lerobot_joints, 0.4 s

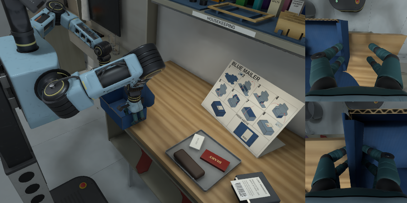R joints 112 18 -142 108 -78 42 165, 407 -104 875, 0 2 -100, 0 100 2, 19, tips 19 -16 129, 19 19 130, -19 20 129, -19 -16 129. L joints 109 44 -124 119 -87 62 161, 401 148 940, 0 -5 -100, -1 100 -5, 58, tips 19 36 131, 19 -38 131, -19 -38 131, -19 36 131. Torso joints 747. Base. Camera -58 -806 1642, 51 61 -61, 79 -61 4
{"right_j1.pos": 112.2, "right_j2.pos": 18.4, "right_j3.pos": -141.6, "right_j4.pos": 108.3, "right_j5.pos": -78.1, "right_j6.pos": 41.8, "right_j7.pos": 164.6, "right_grip.pos": 17, "right_thumb_x.pos": 18.7, "right_thumb_y.pos": -16.1, "right_thumb_z.pos": 128.5, "right_index_x.pos": 18.6, "right_index_y.pos": 19.4, "right_index_z.pos": 129.6, "right_middle_x.pos": -18.6, "right_middle_y.pos": 19.6, "right_middle_z.pos": 129.5, "right_ring_x.pos": -18.6, "right_ring_y.pos": -15.7, "right_ring_z.pos": 128.8, "left_j1.pos": 108.7, "left_j2.pos": 43.9, "left_j3.pos": -124.5, "left_j4.pos": 118.5, "left_j5.pos": -87.1, "left_j6.pos": 62.3, "left_j7.pos": 160.6, "left_grip.pos": 52, "left_thumb_x.pos": 18.8, "left_thumb_y.pos": 35.9, "left_thumb_z.pos": 131.2, "left_index_x.pos": 18.6, "left_index_y.pos": -38.0, "left_index_z.pos": 131.2, "left_middle_x.pos": -18.6, "left_middle_y.pos": -38.0, "left_middle_z.pos": 131.3, "left_ring_x.pos": -18.6, "left_ring_y.pos": 35.7, "left_ring_z.pos": 131.0, "t1.pos": 746.6, "forward.pos": 0.0, "left.pos": 0.0, "turn_left.pos": 0.0}

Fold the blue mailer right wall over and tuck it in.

{"right_j1.pos": 112.2, "right_j2.pos": 18.2, "right_j3.pos": -141.6, "right_j4.pos": 108.3, "right_j5.pos": -78.1, "right_j6.pos": 41.9, "right_j7.pos": 164.5, "right_grip.pos": 0, "right_thumb_x.pos": 18.7, "right_thumb_y.pos": -8.1, "right_thumb_z.pos": 125.6, "right_index_x.pos": 18.6, "right_index_y.pos": 0.9, "right_index_z.pos": 122.2, "right_middle_x.pos": -18.6, "right_middle_y.pos": 2.2, "right_middle_z.pos": 123.0, "right_ring_x.pos": -18.6, "right_ring_y.pos": 2.5, "right_ring_z.pos": 120.1, "left_j1.pos": 108.4, "left_j2.pos": 43.3, "left_j3.pos": -124.9, "left_j4.pos": 118.1, "left_j5.pos": -87.6, "left_j6.pos": 62.5, "left_j7.pos": 160.8, "left_grip.pos": 35, "left_thumb_x.pos": 18.7, "left_thumb_y.pos": 35.9, "left_thumb_z.pos": 131.2, "left_index_x.pos": 18.6, "left_index_y.pos": -29.5, "left_index_z.pos": 131.3, "left_middle_x.pos": -18.6, "left_middle_y.pos": -30.6, "left_middle_z.pos": 131.3, "left_ring_x.pos": -18.6, "left_ring_y.pos": 35.6, "left_ring_z.pos": 131.0, "t1.pos": 746.2, "forward.pos": 0.2, "left.pos": 0.1, "turn_left.pos": 0.0}
